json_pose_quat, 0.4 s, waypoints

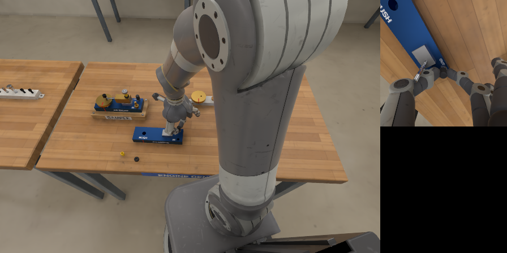R 419 67 59, 0 0 -100, 64 -77 0, 11, tips 0 -19 175, 30 102 173, 0 15 178, -30 101 173. Base. Camera 7 138 720, 51 -15 -85, -28 -96 0
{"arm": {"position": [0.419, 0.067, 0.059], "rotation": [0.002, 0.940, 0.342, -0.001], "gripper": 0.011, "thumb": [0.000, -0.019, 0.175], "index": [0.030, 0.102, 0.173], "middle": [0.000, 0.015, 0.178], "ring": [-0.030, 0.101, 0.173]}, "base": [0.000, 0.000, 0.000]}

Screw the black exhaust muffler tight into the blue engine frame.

{"arm": {"position": [0.420, 0.067, 0.060], "rotation": [0.002, 0.878, 0.478, -0.001], "gripper": 0.017, "thumb": [0.000, -0.023, 0.176], "index": [0.030, 0.107, 0.170], "middle": [0.000, 0.019, 0.178], "ring": [-0.030, 0.106, 0.170]}}
